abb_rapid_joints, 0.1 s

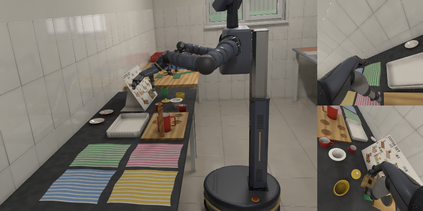R joints 21 61 -11 107 80 -75 -23, 494 -340 214, 0 -1 -100, 72 70 0, 30, tips 15 24 124, 25 69 126, 7 69 125, -10 43 56, -22 41 51. L joints 73 72 -75 122 35 -78 78, 551 358 283, 24 10 -97, -88 -39 -26, 96, tips 15 12 123, 21 -104 125, 4 -106 126, -13 -106 122, -28 -104 102. Torso joints 764. Base. Camera 108 1954 706, 21 -93 -31, -98 -20 -8
T_ROB_R: MoveAbsJ [20.7,60.7,-10.6,106.8,80.3,-74.7,-22.8], vmax, fine, tool0;
T_ROB_R: g_MoveTo 30.2;
T_ROB_R: Set_thumb [14.8,23.9,124.4];
T_ROB_R: Set_index [24.6,68.8,125.7];
T_ROB_R: Set_middle [6.9,69.4,125.3];
T_ROB_R: Set_ring [-9.9,43.1,56.0];
T_ROB_R: Set_little [-21.8,41.4,51.0];
T_ROB_L: MoveAbsJ [73.4,71.6,-74.7,121.6,35.0,-78.1,77.8], vmax, fine, tool0;
T_ROB_L: g_MoveTo 96.0;
T_ROB_L: Set_thumb [14.7,12.1,123.0];
T_ROB_L: Set_index [20.7,-104.1,124.7];
T_ROB_L: Set_middle [3.9,-106.2,125.5];
T_ROB_L: Set_ring [-12.7,-106.4,121.9];
T_ROB_L: Set_little [-28.0,-104.1,102.4];
Set_torso [764.1];
Set_base [0.0,0.0,0.0];

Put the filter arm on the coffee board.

T_ROB_R: MoveAbsJ [25.2,57.9,-14.4,110.2,72.2,-75.7,-9.6], vmax, fine, tool0;
T_ROB_R: g_MoveTo 15.2;
T_ROB_R: Set_thumb [17.7,50.0,116.4];
T_ROB_R: Set_index [22.5,54.0,121.7];
T_ROB_R: Set_middle [6.0,56.5,120.3];
T_ROB_R: Set_ring [-10.1,42.6,55.7];
T_ROB_R: Set_little [-21.2,41.0,50.9];
T_ROB_L: MoveAbsJ [73.4,71.7,-74.7,121.6,35.0,-78.0,77.8], vmax, fine, tool0;
T_ROB_L: g_MoveTo 95.5;
T_ROB_L: Set_thumb [14.6,12.3,123.3];
T_ROB_L: Set_index [20.7,-105.7,124.5];
T_ROB_L: Set_middle [3.9,-106.5,125.5];
T_ROB_L: Set_ring [-12.6,-105.8,122.0];
T_ROB_L: Set_little [-28.4,-104.7,101.6];
